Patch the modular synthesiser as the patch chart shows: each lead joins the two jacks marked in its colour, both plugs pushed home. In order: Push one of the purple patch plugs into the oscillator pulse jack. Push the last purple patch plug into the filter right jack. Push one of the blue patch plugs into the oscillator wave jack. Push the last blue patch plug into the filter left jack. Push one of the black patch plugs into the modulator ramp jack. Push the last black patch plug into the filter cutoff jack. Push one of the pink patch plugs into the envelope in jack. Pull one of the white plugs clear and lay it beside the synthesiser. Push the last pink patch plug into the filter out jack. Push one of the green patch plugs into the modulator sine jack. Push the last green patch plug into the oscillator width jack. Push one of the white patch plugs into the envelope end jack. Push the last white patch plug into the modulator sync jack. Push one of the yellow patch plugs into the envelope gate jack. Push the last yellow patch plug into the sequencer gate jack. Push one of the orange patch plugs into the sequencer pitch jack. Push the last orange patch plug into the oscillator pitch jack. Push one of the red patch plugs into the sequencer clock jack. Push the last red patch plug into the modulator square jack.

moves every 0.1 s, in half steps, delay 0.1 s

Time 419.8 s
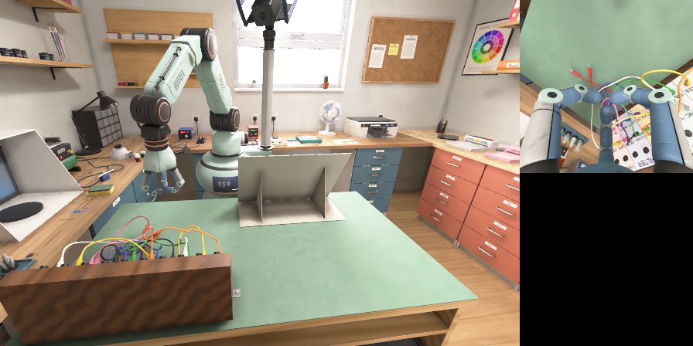C522 R428585411496599515538515409017t500483632i514508631m486508632e447477473

R461536588524460468500
R461550581521464464500
R463564570519464460500
R470582541512460458500
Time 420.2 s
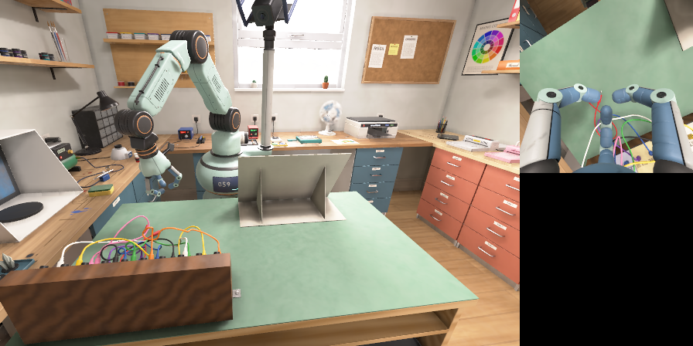C522 R420594430512594533567517427020t500482633i515509632m485509633e438480472

R478594510506458457500
R481594477496454459500
R481584452485454461500
R482560435479460470500
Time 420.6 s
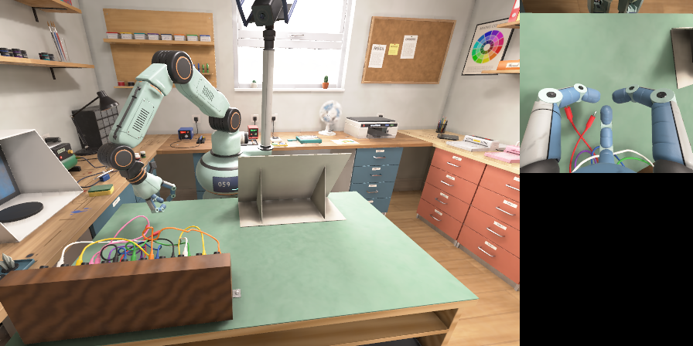C522 R415612433529585544588494453020t500482633i515509632m485509633e426498460

R479538427477468482500
R483520437481482494500
R489508456487494502500
R496502476
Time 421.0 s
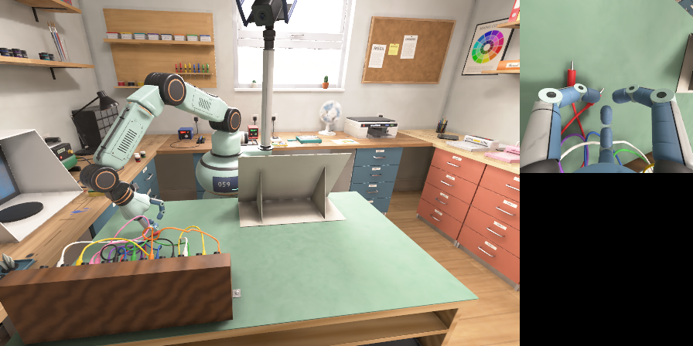C522 R411622420533586540594475477020t500482633i515509632m485509633e422513454

hold
R499498498
hold
hold
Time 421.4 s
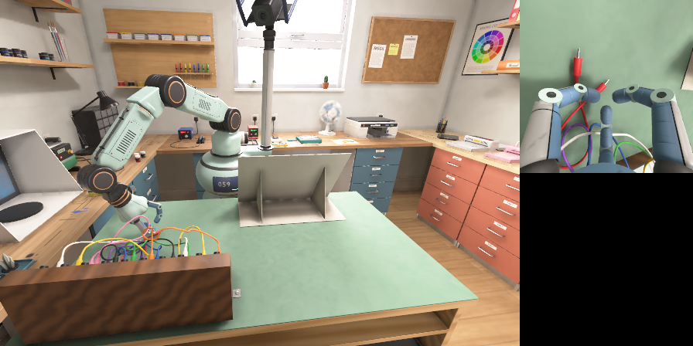C522 R411622417531587538594476478020t500482633i515509632m485509633e422514453

hold
R501508497500494500500t500502499i499499499m502499499
R501518497500488500500t500504498i495497497m505497497
R501524497500486500500t500503499i498498499m503498498
